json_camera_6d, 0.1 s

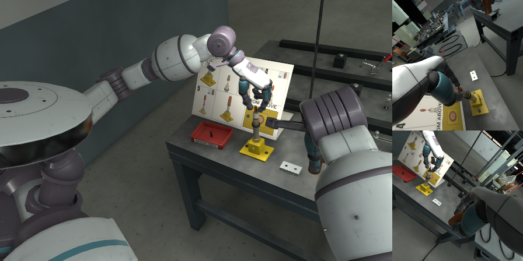R 288 69 710, 15 75 64, 46 -63 63, 19, tips 22 38 153, 30 81 155, 6 75 155. L 206 -83 1035, 13 76 64, -90 -18 40, 6, tips 21 -39 153, 24 -76 155, 9 -55 89. Camera 849, -14 -75 -64
{"right": {"position": [0.288, 0.069, 0.710], "rotation": [-0.876, -0.200, 0.438, 0.458, -0.625, 0.631], "gripper": 0.019, "thumb": [0.022, 0.038, 0.153], "index": [0.030, 0.081, 0.155], "middle": [0.006, 0.075, 0.155]}, "left": {"position": [0.206, -0.083, 1.035], "rotation": [-0.420, 0.628, -0.655, -0.898, -0.183, 0.400], "gripper": 0.006, "thumb": [0.021, -0.039, 0.153], "index": [0.024, -0.076, 0.155], "middle": [0.009, -0.055, 0.089]}}

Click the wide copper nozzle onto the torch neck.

{"right": {"position": [0.289, 0.069, 0.710], "rotation": [-0.876, -0.200, 0.438, 0.459, -0.625, 0.632], "gripper": 0.004, "thumb": [0.023, 0.049, 0.150], "index": [0.029, 0.071, 0.152], "middle": [0.006, 0.073, 0.154]}, "left": {"position": [0.206, -0.082, 1.033], "rotation": [-0.020, 0.647, -0.762, -0.989, 0.096, 0.108], "gripper": 0.006, "thumb": [0.021, -0.040, 0.153], "index": [0.024, -0.076, 0.155], "middle": [0.009, -0.055, 0.092]}}
